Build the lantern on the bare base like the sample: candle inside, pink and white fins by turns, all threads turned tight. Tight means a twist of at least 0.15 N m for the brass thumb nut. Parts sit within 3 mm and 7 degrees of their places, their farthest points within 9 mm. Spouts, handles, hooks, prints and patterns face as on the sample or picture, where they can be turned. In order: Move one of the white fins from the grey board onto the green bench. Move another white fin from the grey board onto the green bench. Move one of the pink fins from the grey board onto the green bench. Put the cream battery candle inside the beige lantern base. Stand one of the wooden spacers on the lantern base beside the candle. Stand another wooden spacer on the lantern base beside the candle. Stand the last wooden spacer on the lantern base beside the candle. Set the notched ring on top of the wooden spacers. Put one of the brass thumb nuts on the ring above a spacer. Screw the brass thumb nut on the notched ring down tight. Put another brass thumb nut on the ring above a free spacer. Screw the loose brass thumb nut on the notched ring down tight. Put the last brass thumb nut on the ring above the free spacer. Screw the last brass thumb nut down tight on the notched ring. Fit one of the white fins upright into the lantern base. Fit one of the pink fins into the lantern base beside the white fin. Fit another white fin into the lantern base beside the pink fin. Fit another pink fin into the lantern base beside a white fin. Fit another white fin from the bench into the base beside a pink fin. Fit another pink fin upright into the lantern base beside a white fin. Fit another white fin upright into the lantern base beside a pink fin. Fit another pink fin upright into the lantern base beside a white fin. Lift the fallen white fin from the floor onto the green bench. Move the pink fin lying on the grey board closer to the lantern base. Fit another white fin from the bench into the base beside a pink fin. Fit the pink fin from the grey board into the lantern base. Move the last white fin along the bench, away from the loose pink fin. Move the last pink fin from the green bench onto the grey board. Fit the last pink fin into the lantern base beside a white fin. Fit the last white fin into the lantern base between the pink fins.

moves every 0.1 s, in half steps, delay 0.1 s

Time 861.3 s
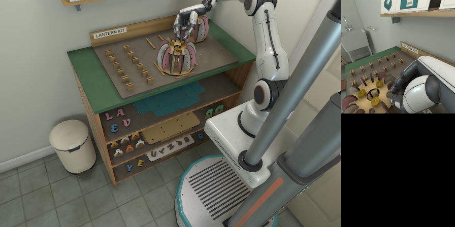C549 R524676546479575438406501533003t521553676i533577678m508578678r486561579l469559572e590597483

Rt500499500i500502500m500502500
Rt500498500i500502500m500502500
hold
Ri500501500r500500501l500500501
R501488496t500501500i500502500r500499502l500499502
R501478496t500501500i501502500m501501500r500497509l501497507
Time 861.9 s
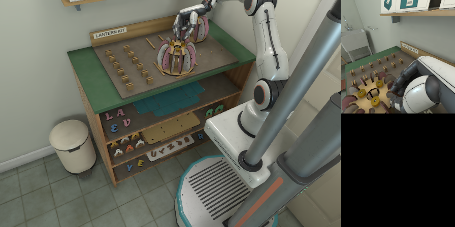C549 R524676545479575438406501533008t521551677i533579678m508581678r486561580l469559572e590596482

R501466498r500498506l502496507
R501458498r500496506l501498508
R501446498r500498505l501499505
R507442498t500497500i500503500m500502500l500501504
R530448490505504495500t500492500i500508500m500508500r500500503l501500503
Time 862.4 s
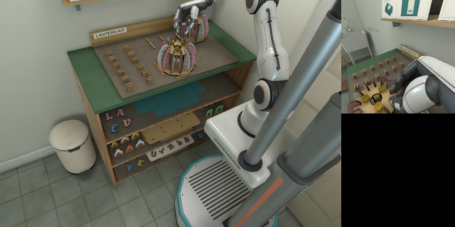C549 R524665545479575438406501533009t521552677i533581678m509582678r486556590l470555582e591592480

R560456479513510489500t500486500i500513500m500513500r500501502
R579452470520514489500t500487500i500513500m500513500r500501502
R590450469522516488500t500491500r500501502
R590450467525516486500
R591450465527518485500
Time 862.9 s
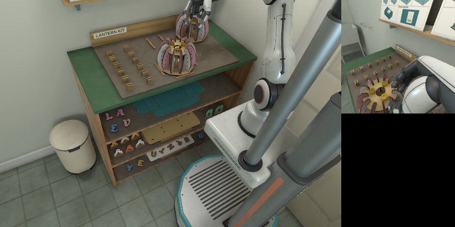C549 R542653540479586453410503544039t521537677i533597678m509597678r486557593l470555585e600572457

R585454466529518485500
R575460469527516485500
R554470478520510489500
R535480487512506493500
R518492495505502495500
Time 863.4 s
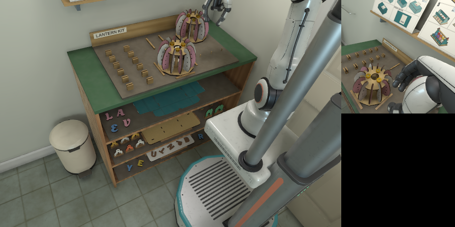C549 R561644534483596477418499558040t521536677i533597678m509597678r486557594l470555585e604562432

hold
hold
hold
hold
R501498498
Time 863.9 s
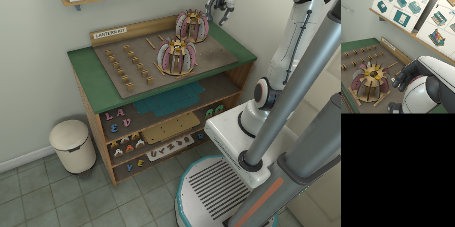C549 R563643534485596478418500558040t521536677i533597678m509597678r486557594l470555585e604562432

hold
hold
hold
hold
hold
